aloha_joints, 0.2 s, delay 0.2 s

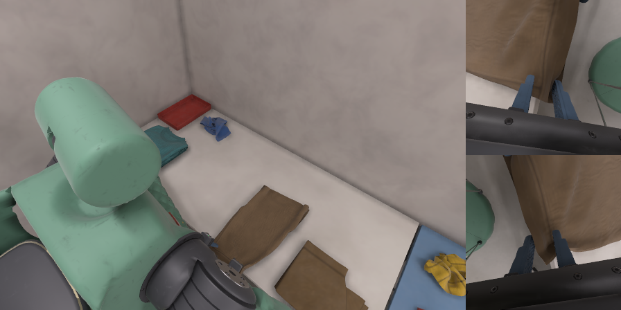R joints 27 50 -101 139 -13 -79 7, 300 -106 24, 49 17 -85, 87 0 50, 30. L joints 33 38 -107 136 -9 -89 12, 303 22 26, 49 -17 -85, -87 0 -50, 30. Torso joints 862. Base. Camera 17 -349 1124, 51 45 -73, 66 -75 0
[0.583, 0.658, -1.861, 2.365, -0.157, -1.546, 0.207, 0.27, 0.471, 0.878, -1.763, 2.418, -0.227, -1.383, 0.128, 0.27, 0.862, 0.000, 0.000, 0.000]

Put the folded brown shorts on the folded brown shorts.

[0.583, 0.657, -1.857, 2.384, -0.154, -1.565, 0.201, 0.27, 0.472, 0.882, -1.759, 2.440, -0.222, -1.399, 0.121, 0.27, 0.862, 0.000, 0.000, 0.000]
